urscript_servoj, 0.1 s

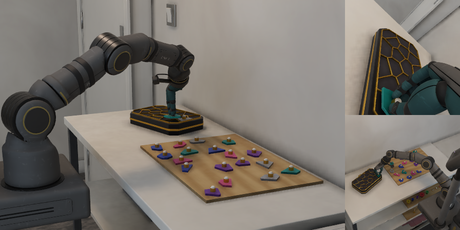R joints -12 55 27 54 9 50 -57, 558 331 72, 0 0 -100, 24 97 0, 6, tips 12 30 105, 18 48 106, 4 49 105. Torso joints 465. Base. Camera -123 -1334 513, 37 90 -24, 92 -38 -1
servoj([-0.2091, 0.9584, 0.4648, 0.9490, 0.1585, 0.8763, -0.9995])
rq_move(235)
set_thumb([0.012, 0.030, 0.105])
set_index([0.018, 0.048, 0.106])
set_middle([0.004, 0.049, 0.105])
set_torso([0.465])
set_base([0.000, 0.000, 0.0000])

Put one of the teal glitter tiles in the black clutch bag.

servoj([-0.2046, 0.9464, 0.4565, 1.0053, 0.1628, 0.8173, -0.9803])
rq_move(255)
set_thumb([0.012, 0.037, 0.103])
set_index([0.017, 0.044, 0.105])
set_middle([0.004, 0.047, 0.104])
set_base([0.000, 0.000, 0.0003])
